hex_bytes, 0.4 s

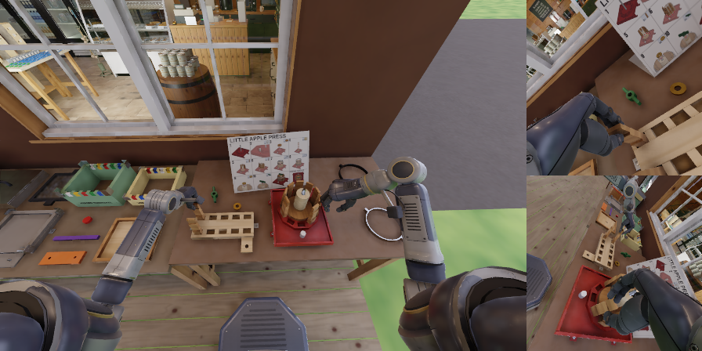R 241 529 305, 0 100 2, -97 0 23, 21, tips 15 29 124, 23 65 125, 7 65 125, -10 40 66, -22 39 59. L -299 663 399, -1 100 0, 3 0 -100, 5, tips 15 -34 125, 25 -52 126, 6 -55 125, -10 -40 59, -21 -40 54. Base. Camera 801, 0 76 65, 100 0 0

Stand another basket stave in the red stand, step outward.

800800800800800800C798008008008008008008008008008008008008008008008468115968047FF81BFFF8008008008008008008008008008008008007FC7F67F1800800800
